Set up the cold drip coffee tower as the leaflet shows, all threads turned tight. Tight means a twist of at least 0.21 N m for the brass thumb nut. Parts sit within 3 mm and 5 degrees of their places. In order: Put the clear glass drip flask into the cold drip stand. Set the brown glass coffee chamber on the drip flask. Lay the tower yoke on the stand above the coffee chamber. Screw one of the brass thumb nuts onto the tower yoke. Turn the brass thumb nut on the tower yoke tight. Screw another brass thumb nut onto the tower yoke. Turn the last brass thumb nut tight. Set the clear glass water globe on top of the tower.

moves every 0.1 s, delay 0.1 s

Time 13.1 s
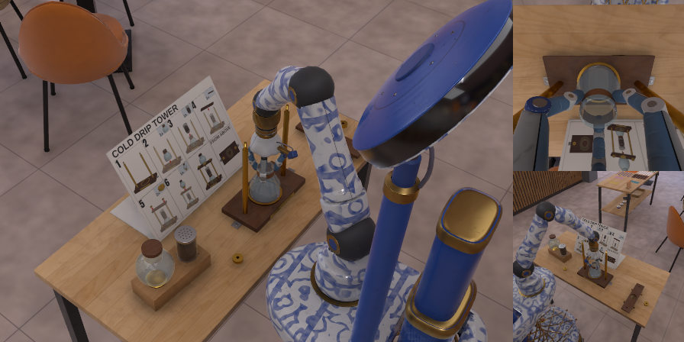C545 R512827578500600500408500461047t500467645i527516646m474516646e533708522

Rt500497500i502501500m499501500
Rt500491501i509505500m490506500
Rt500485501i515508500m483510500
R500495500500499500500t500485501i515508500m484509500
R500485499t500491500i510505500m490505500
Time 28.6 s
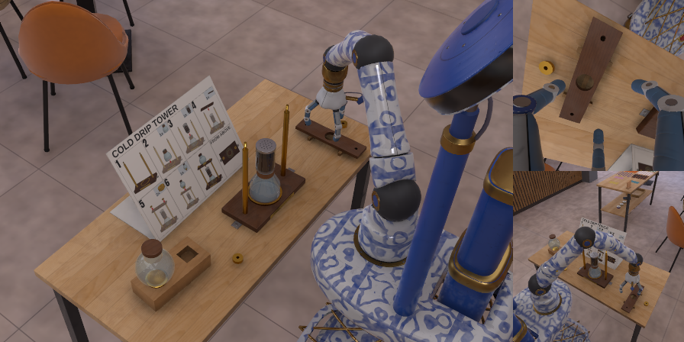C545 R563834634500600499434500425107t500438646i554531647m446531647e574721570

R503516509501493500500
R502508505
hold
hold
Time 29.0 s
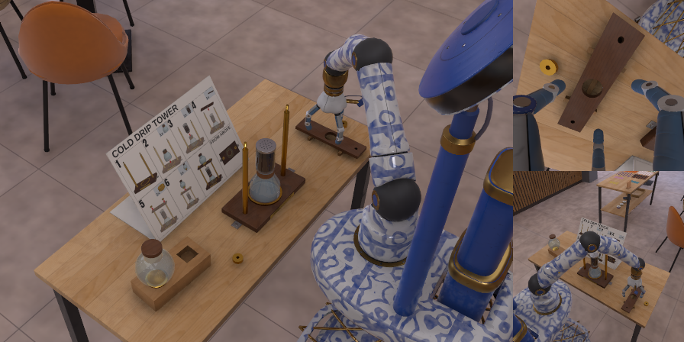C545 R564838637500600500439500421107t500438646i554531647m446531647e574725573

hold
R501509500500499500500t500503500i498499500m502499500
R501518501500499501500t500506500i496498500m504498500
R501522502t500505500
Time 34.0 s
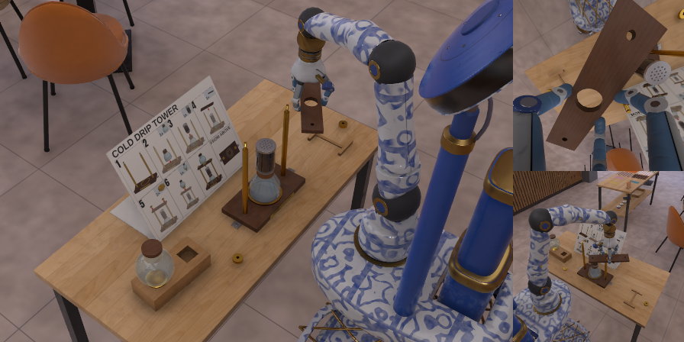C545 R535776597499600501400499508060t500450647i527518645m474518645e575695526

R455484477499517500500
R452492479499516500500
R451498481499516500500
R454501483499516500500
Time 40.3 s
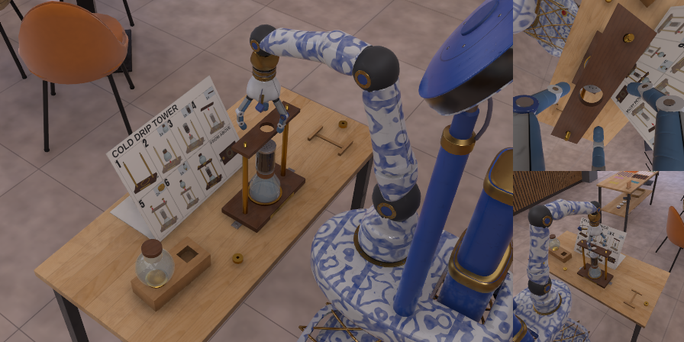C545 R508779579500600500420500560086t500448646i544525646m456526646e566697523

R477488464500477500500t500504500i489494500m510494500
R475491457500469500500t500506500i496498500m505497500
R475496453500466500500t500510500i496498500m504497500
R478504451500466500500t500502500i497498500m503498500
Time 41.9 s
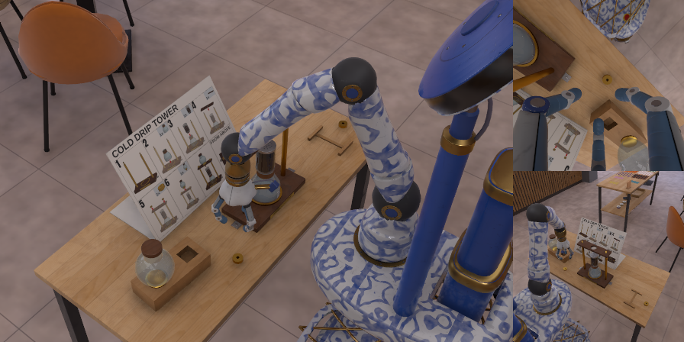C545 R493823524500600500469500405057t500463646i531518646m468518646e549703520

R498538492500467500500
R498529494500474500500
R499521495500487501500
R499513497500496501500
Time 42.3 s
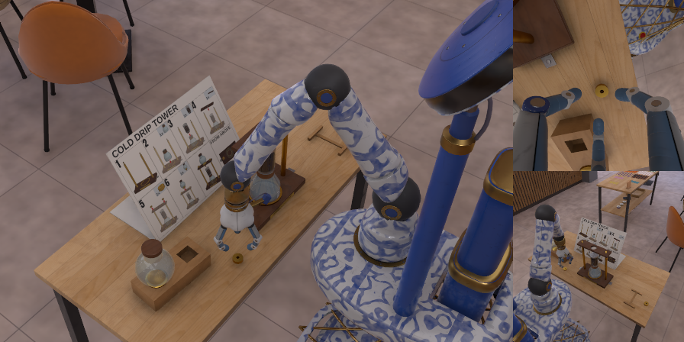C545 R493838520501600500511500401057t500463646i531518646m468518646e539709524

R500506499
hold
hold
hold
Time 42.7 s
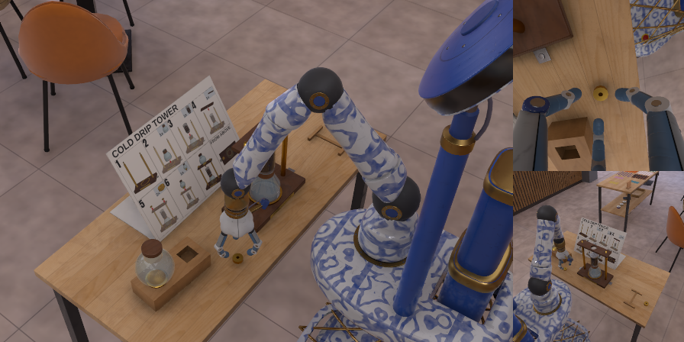C545 R493841520500600500512500401057t500463646i531518646m468518646e538710524

R500508499499500500500t500505500i497498500m504498500
R500517497
R499520497500500501500i497498500m504498500
R500518498t500505500i497498500m504498500
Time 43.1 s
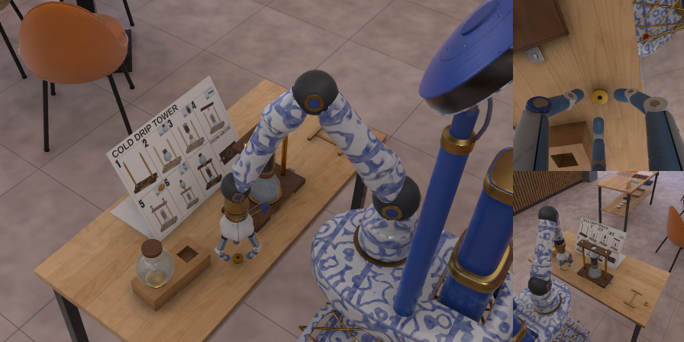C545 R492847519500600499512500401049t500468646i529517646m472517646e534713524

R501513500t500505500i497498500m504498500
R500509500i497498500m504497500
Rt500505500i497498500m504497500
Rt500504500i497498500m504497500
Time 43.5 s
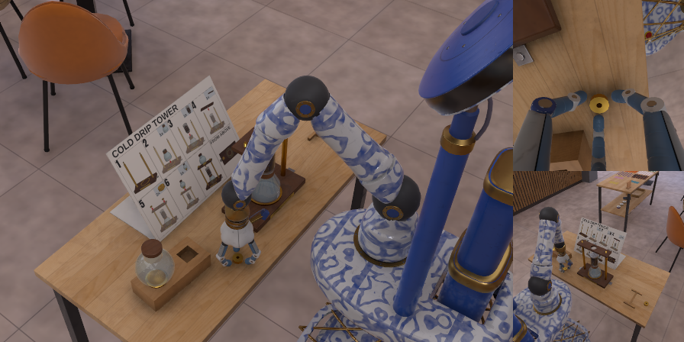C545 R493851518500600500512500401040t500473646i525515646m476514646e531716523

Rt500504500i497498500m504498500
Rt500504500i497498500m504498500
Rt500504500i497498500m504498500
Rt500504500i497498500m504498500
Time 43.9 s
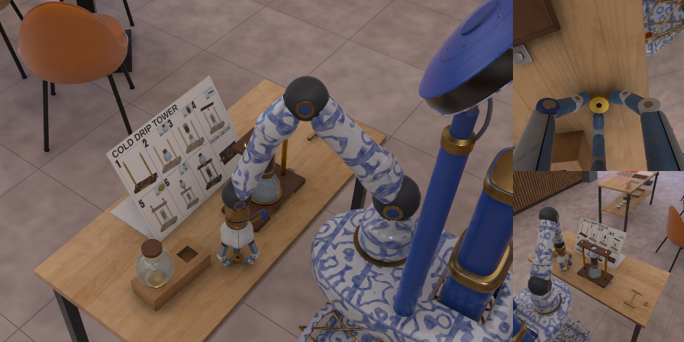C545 R493851518499600500512500401030t500478646i522513646m480511647e531716523

Rt500505500i497498500m504498500
R500500500t500505500i497498500m504498500
Rt500499500i496498500m500499500
Rt500504498i496498498m505497497
Rt500510495i488493494m513492493
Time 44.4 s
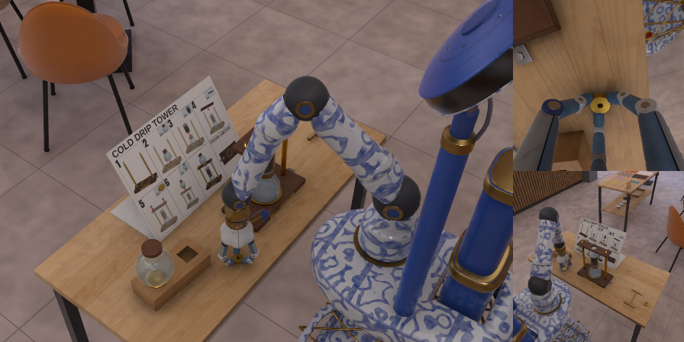C545 R493851518499600500512500401026t500480647i520511647m482510647e531716523

Rt500515493i484491491m518490490
Rt500512495i487493494m514492493
R500494500500499500500i487492494
R500484500500497500500
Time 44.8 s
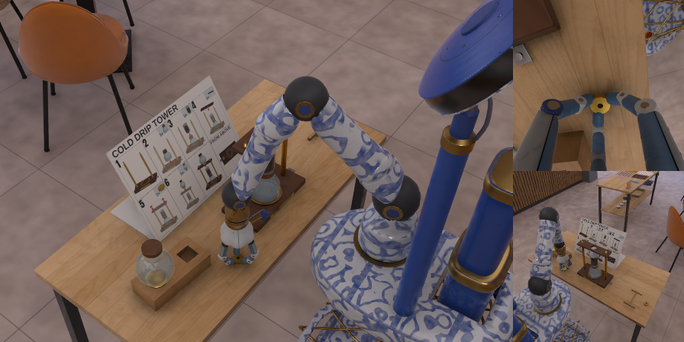C545 R493851518499600500512500401022t500482646i519511646m484509646e532715523

R501473501500494500500t500510495m514493493
R502464501500492500500
R502456502499492499500t500512495i485491492m516492492
R502449503499492499500t500513494i483490491m517491491
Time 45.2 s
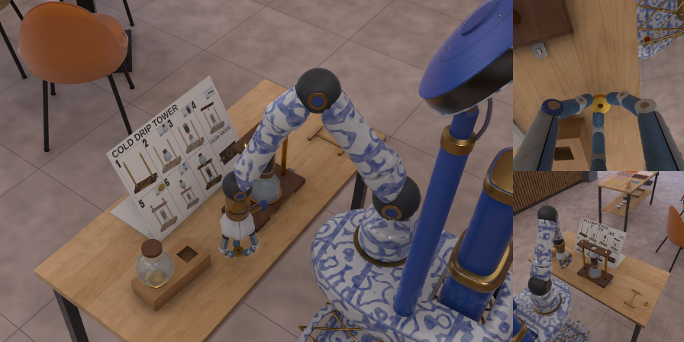C545 R493838519499600500521500402022t500482646i519511646m484509646e543707525

R501445506500491500500t500515493i481488489m519490489
R501444508500491500500
R500444511499491499500
R498445515499491499500
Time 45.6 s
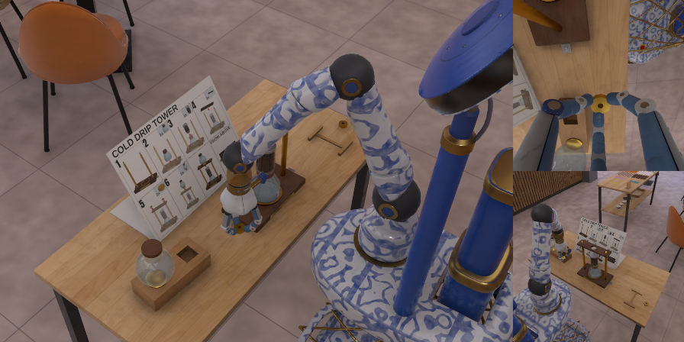C545 R494815522498600500533500406022t500483646i519511646m484509646e559699522

R497446519500492499500
R496448523500492499500
R496451529499491499500
R499454534499491499500
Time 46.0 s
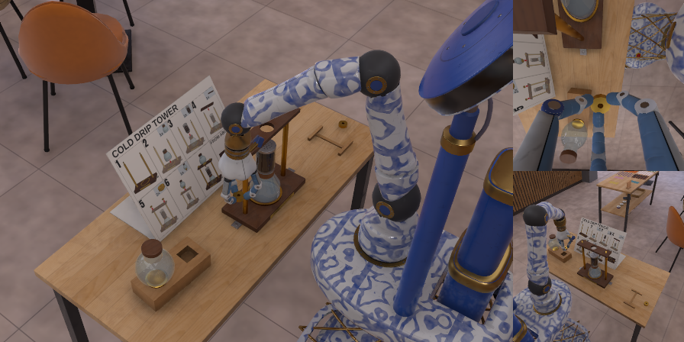C545 R492795529499600500544500410022t500483646i519511646m484509646e566696520

R503459538500491500500
R506464541500492500500
R508471540500492499500
R509479535500491499500
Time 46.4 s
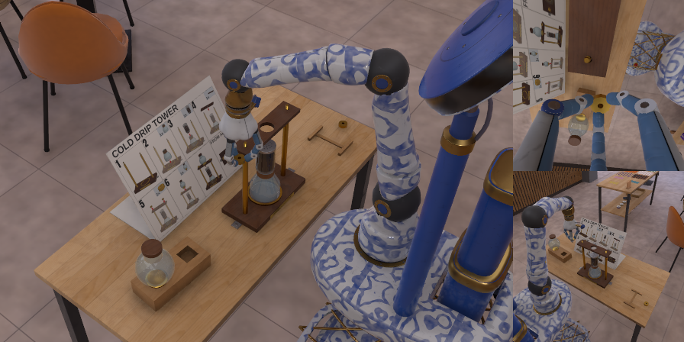C545 R494775547499600499556500417022t500483646i519511646m484509646e570695521

R508486527500491500500
R507490519500492500500
R505494512501495500500
R502497506501497500500
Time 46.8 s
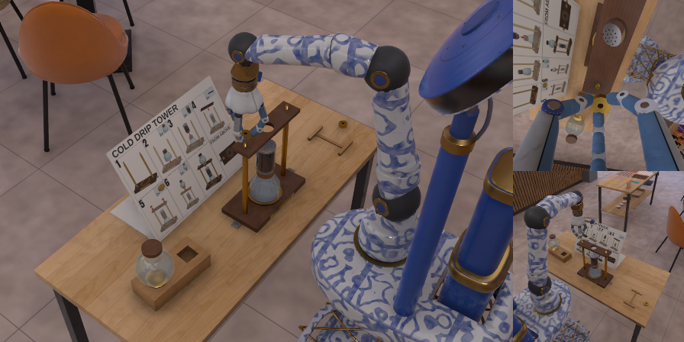C545 R497770557499600499566500425022t500483646i519511646m484509646e571695523

hold
hold
Rt500514493m519491490
hold
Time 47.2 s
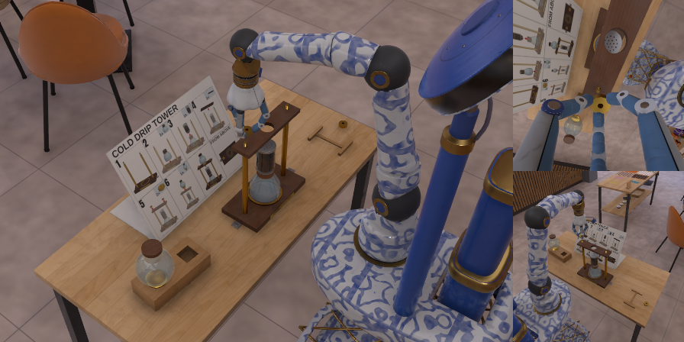C545 R498769558499600500567500426022t500483646i519511646m484509646e571695523

hold
R499504501
R498510501
R498514501
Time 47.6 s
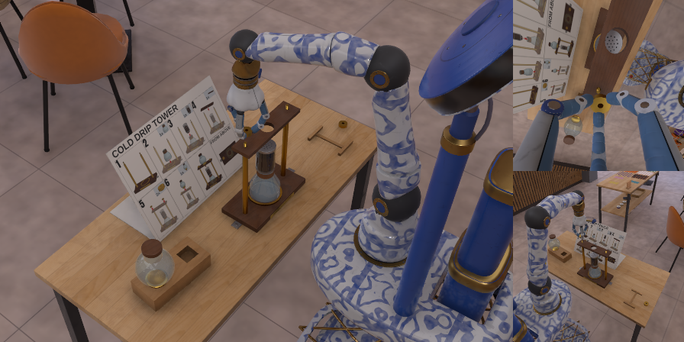C545 R497771559499600500567500426022t500483646i519511646m485509646e570696523

R498513501
R499510501t500509496i486492493m513495494
R500508500
R500505500
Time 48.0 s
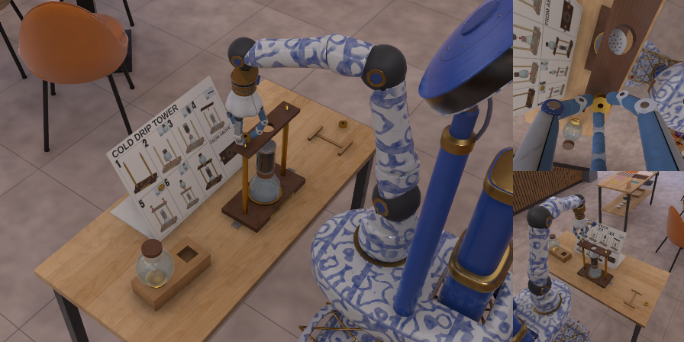C545 R497776559499600500567500426022t500483646i519511646m484510646e569696525

R500504500
R500504500
R500503500
R500502500
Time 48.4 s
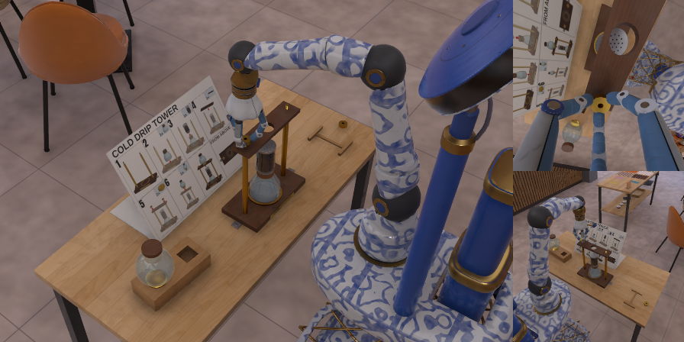C545 R497778559499600500567500426022t500483646i519511646m484510646e569696525

hold
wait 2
R500501500
R500503500
R500503500
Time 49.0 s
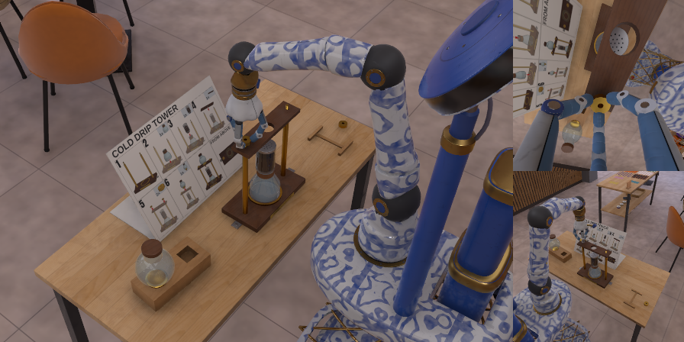C545 R497779559499600500567500426022t500483646i519511646m484510646e569696525

R500503500500501500500
R500501500500508500500t500510495i485491492m515493493
R500501501500518500500
R501501501500535500500t500512494i482490490m516492491
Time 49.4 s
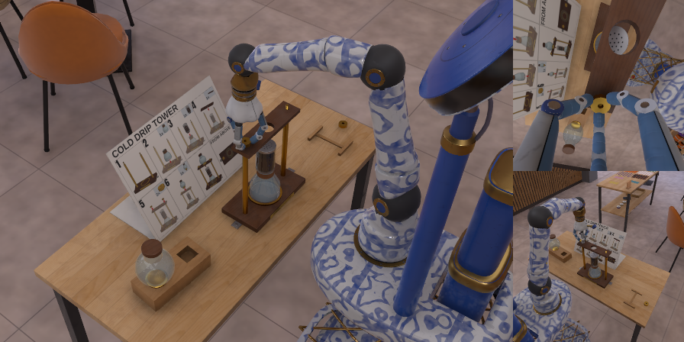C545 R497779559499600500561500421022t500483646i519511646m485510646e569696525

R501501501500550500500t500513494i480489489m518490490
R501501501500557500500t500514493m519490489
R501501501500559500500i479489489
R501501500500559499500
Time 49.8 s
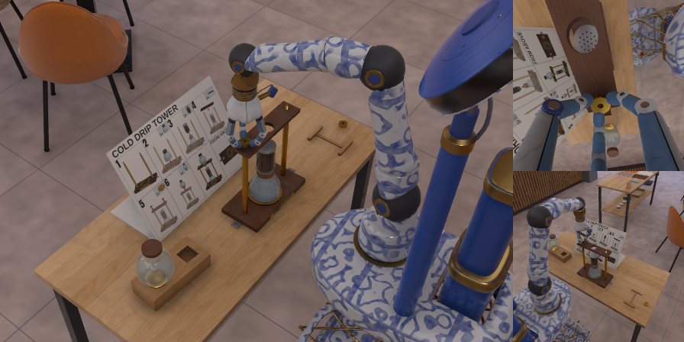C545 R497780559499600500494500400022t500483646i519510646m485510646e569696524

R501501500500559500500
R501501500500559500500
R501500499500560500500
R501501499500560500500
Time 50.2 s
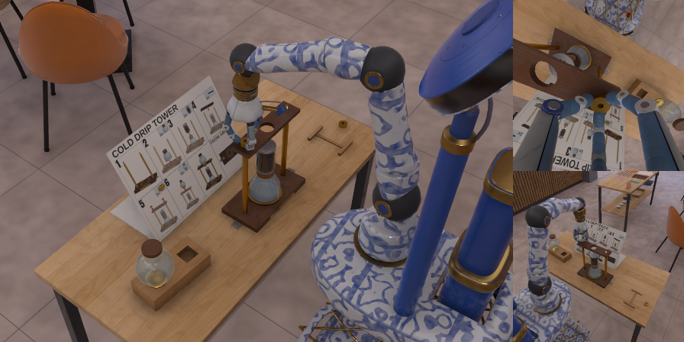C545 R497780559499600500427500432022t500483646i519510646m485509646e568696523

R500501499500559500500
R500500499500559500500
R500500499500559500500
R499501499500559500500
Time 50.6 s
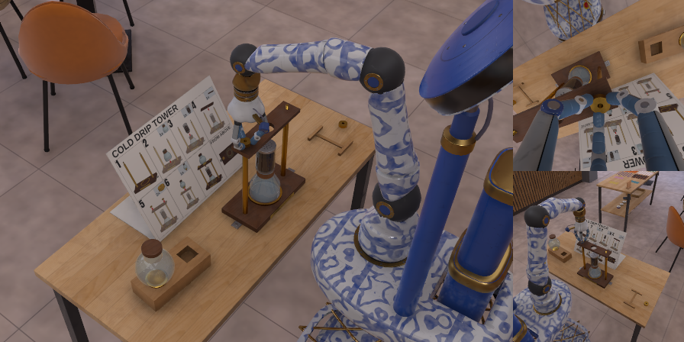C545 R498780559500600500403500523022t500482646i519510646m485509646e568696521

R499501499500559500500
R499500499500559501500
R498500499500559501500
R498500499500559500500
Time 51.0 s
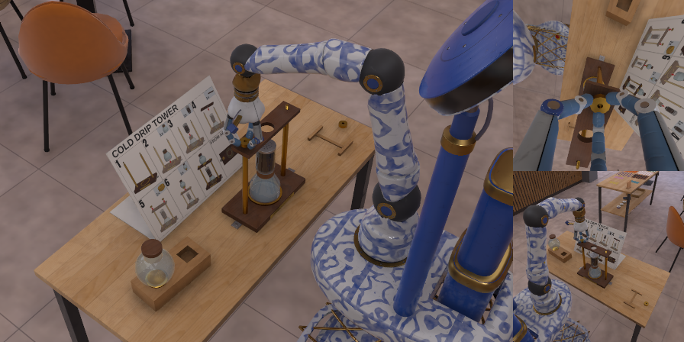C545 R498780558499600500455500589022t500482646i519510646m484509646e568696520

R498500499500559500500
R498501500500559500500
R498500500500559500500
R498500500500559500500
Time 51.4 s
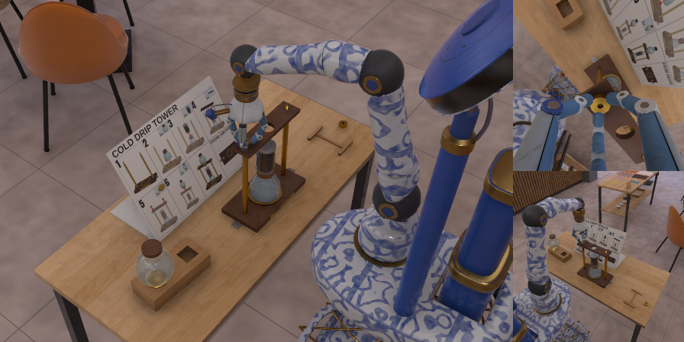C545 R498780558500600500539500592022t500482646i519510645m484509646e567696519

R498500501500559500500
R498500501500559500500
R498500501500558500500
R499500502500558500500
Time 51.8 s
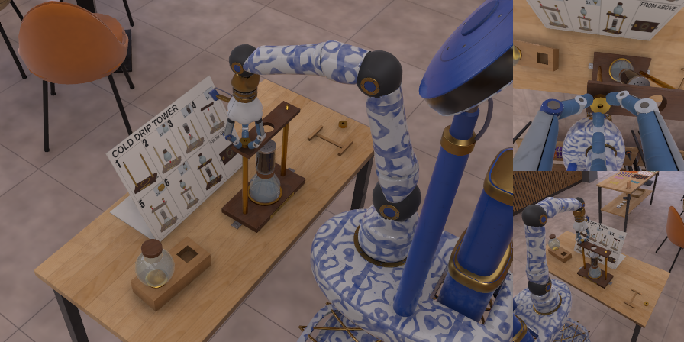C545 R497780558500600499596501529022t500483646i519511646m484509646e566696519

R499500501500555500500
R499500501500535500500
hold
Rt501512495i483491491m516493492
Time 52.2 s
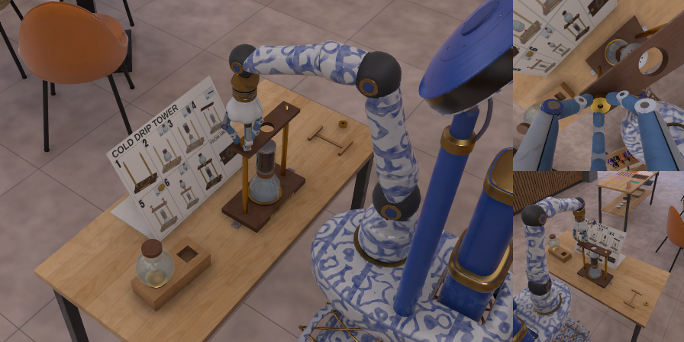C545 R497780558499600500595501467022t500483646i519511646m484509646e566696518

R500500501500500500500t501513494i481490489m518492491
Rt500510495i484492492m515493493
R500500500500498500500t500504499i494497498m505497498
R500500500500495500500t500499500i501500500m500500499
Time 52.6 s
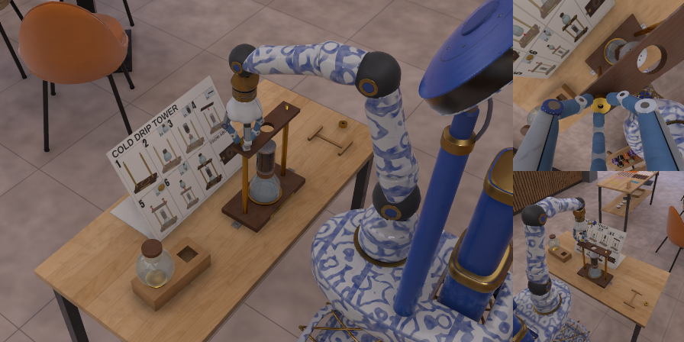C545 R497780558499600500595501468022t500483646i519511646m484510646e566696518

R500500501500491500500t500498500i501500500m499501500
R500501501500485500500i502500500m499501500
R501500500500468500500t500498500i502500500m499501500
R501500500501450500500t500497500i503501500m499502500
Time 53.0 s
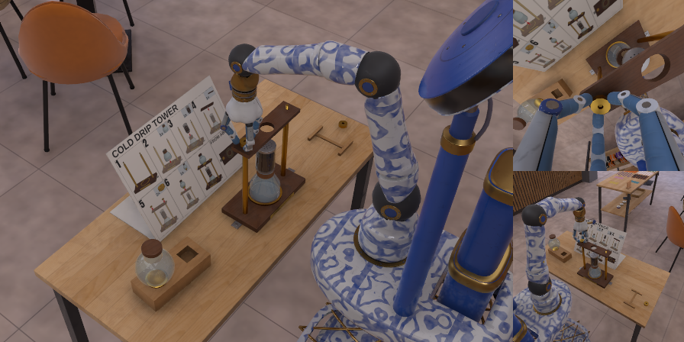C545 R497780559500600499600500495027t500480646i521512646m481510647e566696519

R501499500501441500500m499502499
R500499501500440500500i501501500m500502499
R500500500500439500500i499499500
R500500500500439500500i498499500m501500500
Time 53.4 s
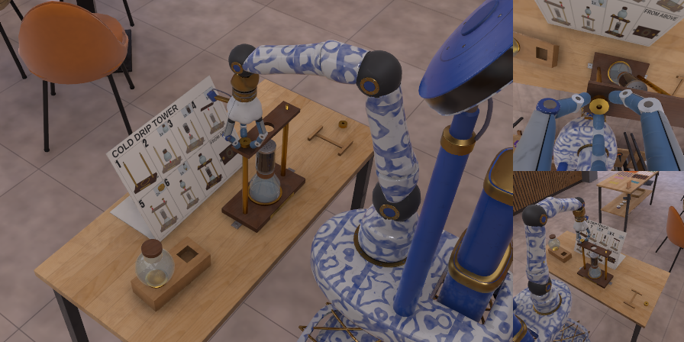C545 R497780559500600500567500574032t500478646i523513646m479513646e566696519

R501499500500440500500m501499500
R500499500499440500500t500498500i499500500m499500500
R500500501499440500500
R500500501500439500500t500498500m499501500
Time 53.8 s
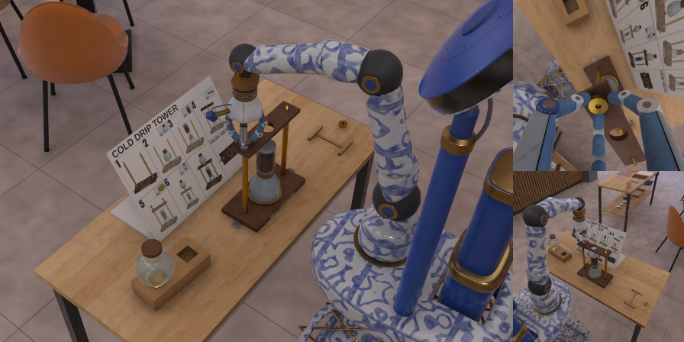C545 R497780559500600500495500600031t500477646i521512646m479512646e567696520

R501500500500439500500i501500500
R501499500500440500500t500499500m499500500
R500500500500440500500
R500500500500439500500t500499501
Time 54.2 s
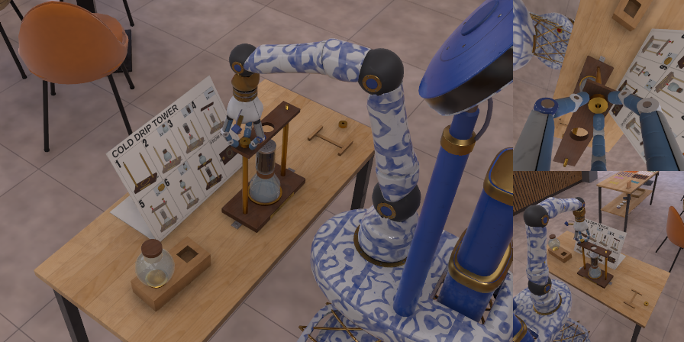C545 R497780559500600500413500549033t500475646i522512646m478513646e567696521

R500500500500439500500
R500500500500440500500
R500500500500440500500i500501501
R500500500500440500500
